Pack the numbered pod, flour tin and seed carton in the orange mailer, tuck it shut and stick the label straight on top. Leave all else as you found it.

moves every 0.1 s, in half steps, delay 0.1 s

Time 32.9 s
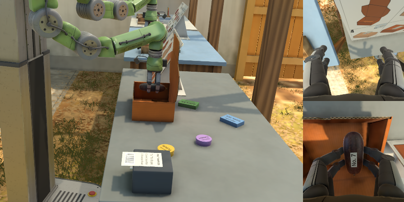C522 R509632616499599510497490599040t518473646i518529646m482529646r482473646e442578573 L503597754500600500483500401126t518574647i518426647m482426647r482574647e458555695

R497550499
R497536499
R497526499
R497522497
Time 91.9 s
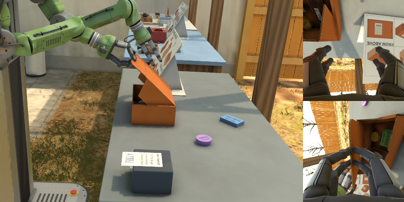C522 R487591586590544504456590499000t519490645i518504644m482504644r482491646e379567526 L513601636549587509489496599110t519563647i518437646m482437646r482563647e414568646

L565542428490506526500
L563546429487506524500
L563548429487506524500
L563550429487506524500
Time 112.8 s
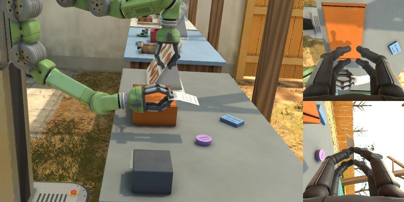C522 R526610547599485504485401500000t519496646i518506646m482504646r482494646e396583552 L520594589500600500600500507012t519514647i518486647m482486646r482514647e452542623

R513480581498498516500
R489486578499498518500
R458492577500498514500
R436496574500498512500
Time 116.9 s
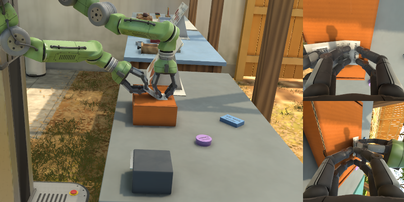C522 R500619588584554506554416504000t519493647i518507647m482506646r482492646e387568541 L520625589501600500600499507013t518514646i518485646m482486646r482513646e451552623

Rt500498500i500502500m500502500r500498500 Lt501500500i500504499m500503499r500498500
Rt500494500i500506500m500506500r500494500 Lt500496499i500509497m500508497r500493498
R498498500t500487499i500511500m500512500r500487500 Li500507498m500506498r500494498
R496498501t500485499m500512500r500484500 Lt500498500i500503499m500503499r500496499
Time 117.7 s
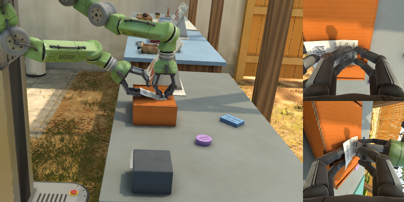C522 R499619588584554506554416504030t519474645i518519646m482520646r482472646e386568540 L520626589501600500600499507007t518511645i518489645m482489645r482510645e451553623

R496500501t500517497i500478492m500478492r500526493 Lt500506502i500494502r500507502
R496500501t500524492i500470484m500470485r500535486 Lt500506503m500495503r500507503
R494500501t500517493i500478488m500478488r500526488 Lt500507503i500494502m500495502
Rt500508498i500492497m500491497r500513495 Li500496502m500496502
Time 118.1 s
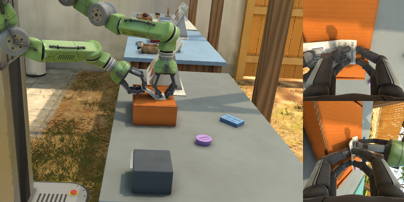C522 R499619588584554506554416504000t519489642i518501640m482502640r482490643e386567540 L520625589501600500600499507012t518513646i518485646m482485646r482514646e451552623

R494498501t500503500i500498501m500497500r500506498
Rt500499502i500501503m500501502r500501501 Lt501506502
R496498501t500497502i500503502m500503502r500498501 Lm500498501
R496498501t500496502i500505502m500504502r500496501
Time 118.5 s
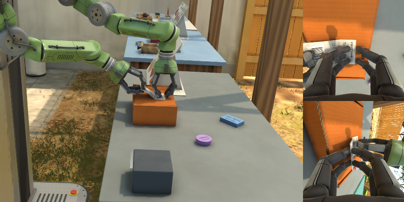C522 R498619588584554506554416504000t519488645i518503642m482503642r482489644e385567540 L520625589501600500600499507014t519514647i518485647m482484647r482514647e451552623

Ri500507503m500506503 Lt500506502
R496498503t500496501m500506503r500497501 Lm500499501
Ri500505502m500506502r500497501 Li500498501
R496500501i500504501
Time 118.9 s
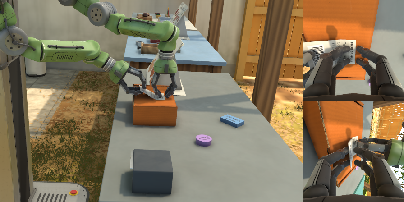C522 R497619588584554506554416504009t519484646i518509645m482509645r482485646e385567539 L520625589501600500600499507014t519514647i518485647m482484647r482514647e451552623

Rt500499500m500503501r500498501 Li500499501
R496500501r500498500 Lm500500501
R496498501
R496498501i500501500m500501500
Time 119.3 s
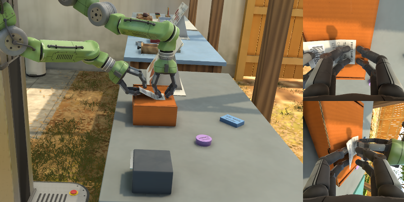C522 R497619588584554506554416504014t519482647i518512646m482512646r482482647e385567539 L520625589501600500600499507014t519515647i518485647m482485647r482515647e451552623

R494498501m500501500 Li500499501m500500501
Rt500499500
R492500501m500501500 Li500500501
R490500501 Lm500501501
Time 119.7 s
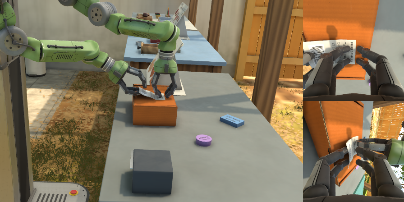C522 R497619588584554506554416504016t519481647i518513646m482513646r482481647e385567539 L520625589500600500600500507014t519515647i518485647m482485647r482515647e451552623

R490498501t500501499 Lm500501500
R488498500 Lt500504501
R484498500
R482498501 Li500501500m500502500r500502501
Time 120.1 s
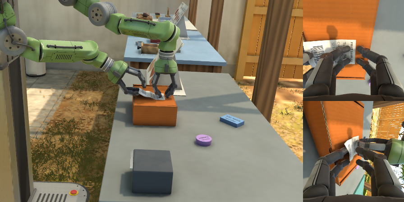C522 R496619588584554506554416504016t519481646i518513646m482514646r482480648e384567538 L520625589500600500600500507015t519516647i518485647m482485647r482515647e451552623

R479498497t500499500i500507501m500506500r500500499
R479500495 Lt499503501
R483500496 Lt499502501
Ri500503500 Li500501500
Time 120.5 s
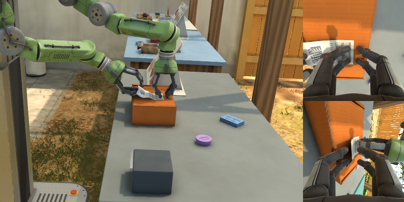C522 R492619588584554506554416504022t519480646i518519647m482519646r482480647e383566536 L520625589501600500600499507015t518516647i518485647m482486647r482514647e451552623

Li500501500m500501499
Lt500501501r500502500
hold
Lt500501501m500499500
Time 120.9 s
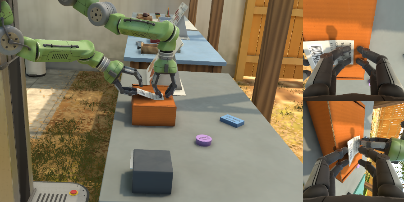C522 R492619587584554506554416504024t519480646i518520647m482520646r482480647e383566536 L520625589501600500600499507015t518515647i518485647m482487646r482515647e451552623

R502500502 Lt500501501
R502502502
Lt500500501i500502500
hold
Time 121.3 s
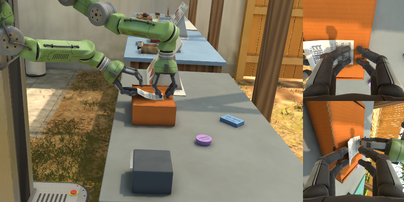C522 R493619588584554506554416504024t519480646i518520647m482520646r482480647e383566536 L520625589501600500600499507014t518515647i518485647m482486646r482516647e451552623

Lr500500501
hold
Lt500501500
hold
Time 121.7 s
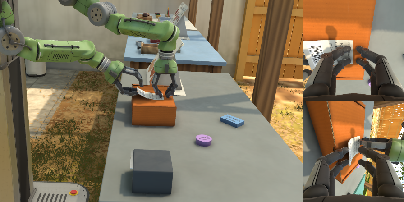C522 R493619588584554506554416504024t519480646i518520647m482520646r482480647e383566536 L520625589501600500600499507012t518514647i518486647m482486646r482515647e451552623

R498500500
R496500501 Lr500499500
Lt501501500i500501499
hold
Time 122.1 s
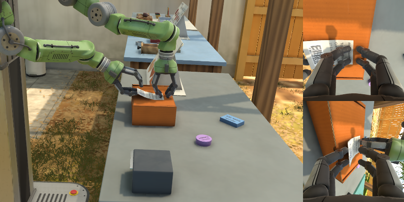C522 R492619588584554506554416504024t519480646i518520647m482520646r482480647e383566536 L520625589501600500600499507012t518514647i518486647m482486646r482515647e451552623

R498500500
Li500499500
hold
Li500499501
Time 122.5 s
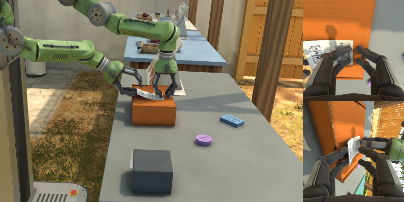C522 R492620587584554506554416504024t519480646i518520647m482520646r482480647e383566536 L520625589501600499600499507012t519514646i518487646m482486646r482515646e451553624

R498498500
Li500499501
Lt500501501m500499501r500499501
R498500502
Li500498501
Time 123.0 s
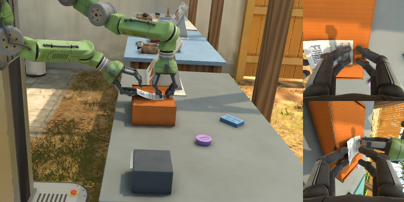C522 R492619587584554506554416504024t519480646i518520647m482520646r482480647e383566536 L520625589501600500600499507011t519514646i518487646m482486646r482515647e451552624

Lt500502501
R498500500 Lr500499500
Lt499502501i500498501
hold
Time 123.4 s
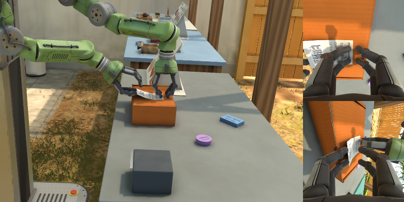C522 R492620587584554506554416504024t519480646i518520647m482520646r482480647e383566536 L520625589501600499600499507011t519514647i518487646m482486647r482514647e451552624

Li500497501
hold
hold
Lt500503501
R496498501 Li500497501
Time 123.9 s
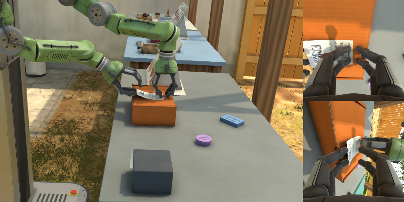C522 R492620587584554506554416504024t519480646i518520647m482520646r482480647e383566536 L520625589501600500600499507012t518514647i518486646m482486647r482514647e451552624

hold
hold
hold
Li500496501r500498500
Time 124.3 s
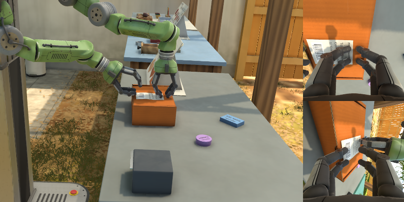C522 R491619587584554506554416504024t519480646i518520647m482520646r482480647e382566535 L520625589501600500600499507012t518514647i518486646m482486647r482515647e451552624

hold
R496498501
hold
R496500501
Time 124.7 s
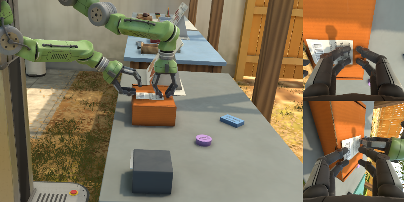C522 R491619587584554506554416504024t519480646i518520647m482520646r482480647e382566535 L520625589501600500600499507013t518514647i518485646m482486647r482514647e451552624

R496500503 Lt500503501m500498501
R496500501
R496500501
R496500501
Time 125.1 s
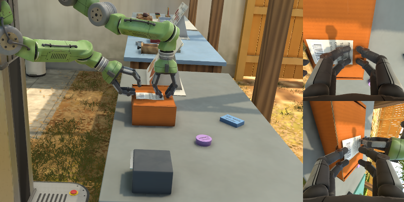C522 R490619587584554506554416504024t519480646i518520647m482520646r482480647e382566535 L520625589501600500600499507013t518514647i518485646m482486647r482514647e451552623

hold
Lr500499500
hold
Li500498502
hold
R494498499 L492512503t500504501
R479492491 L494502503
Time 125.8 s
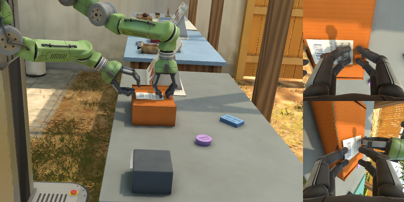C522 R490619587584554506554416504024t519480646i518520647m482520646r482480647e382566534 L520625589501600500600499507013t518515647i518486647m482486647r482514647e451552623

R464488477e469492468 L496492501
R457484454e448494461 L482490490500498500500t500502501m500498501e500502500
R456478433 L465494483t500498500i500499500m500500499r500501500e475516497
R455476426 L470506488t500497499i500501499m500501499
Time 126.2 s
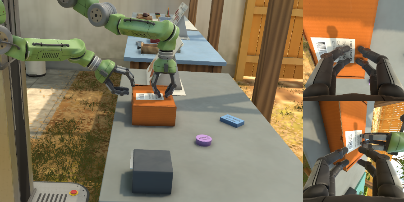C522 R483617580583555506555416504024t519480646i518520647m482520646r482480647e375564528 L518624588500600500600500508018t518518648i518484648m482484648r482513647e450553623

R458478429 L485518496t500497499
R468482442 L498514500i500501499
R480488456 Li500501499
R491494477 L498502502t500497499
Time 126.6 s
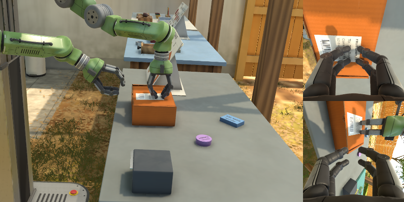C522 R474612565584555506554416504024t519480646i518520647m482520646r482480647e355557530 L516625587501600500600499508015t518516647i518485647m482485647r482514646e448555623

Re485516506 L492492503
Re494516501 L470486500
L449486497
R496498501 L449496499t500500501
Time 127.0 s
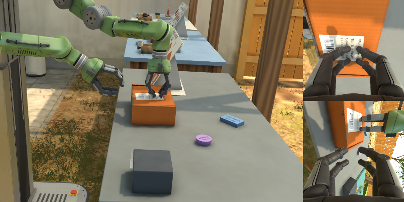C522 R475612563584555506554416504024t519480646i518520647m482520646r482480647e353558531 L510624586501600500600499508012t518514646i518486646m482485647r482514646e442558624

L466504501t500501500
L486516502
L498524500
L502516500
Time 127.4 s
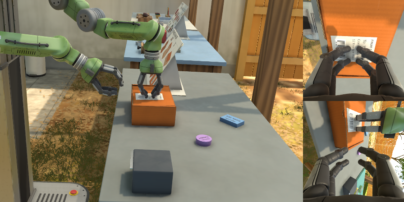C522 R474612564584554506554416504024t519480646i518520647m482520646r482480647e353558531 L506626586501600500600499508012t518513646i518486646m482485646r482513646e440560625

Lt500501501
L496500503r500502501
L492490501i500500501
L472486500t500501501r500502501
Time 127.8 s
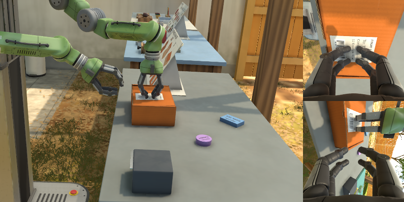C522 R474612563584554506554416504024t519480646i518520647m482520646r482480647e353558531 L506625586500600500600500508013t518514647i518486646m482485646r482514646e439560625

L451486499r500501500
L453496499
L467504499t500499500
L484516502
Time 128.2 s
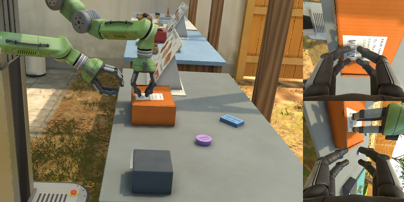C522 R474612563584554506554416504024t519480646i518520647m482520646r482480647e353558531 L497624585501600500600499508013t518515647i518486647m482485646r482515647e432562627

L496522503
L500516500r500499500
L498510500t500502500
L498500500
L497492505
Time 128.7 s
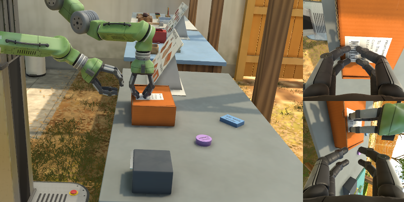C522 R474612564584554506554416504024t519480646i518520647m482520646r482480647e353558531 L497626585501600500600499508011t519513646i518486647m482485646r482514646e432563627

L497488521
L497494535
L496508529
L498518512
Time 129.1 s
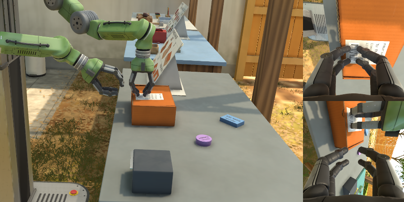C522 R474612563584555506554416504024t519480646i518520647m482520646r482480647e353558531 L497625590500600500600500508013t519515646i518486647m482485646r482514646e430564630

L498514502
Lr500501500
L498500502
L502490502r500501501
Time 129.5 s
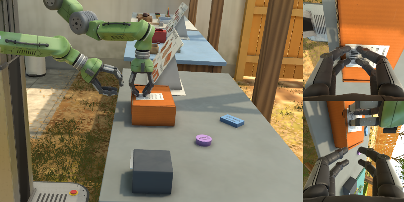C522 R474612563584554506554416504024t519480646i518520647m482520646r482480647e353558531 L496626590501600500600499508013t519514646i518486647m482485646r482514646e430564630

L527484502
L547484505
L545492506
L527504504
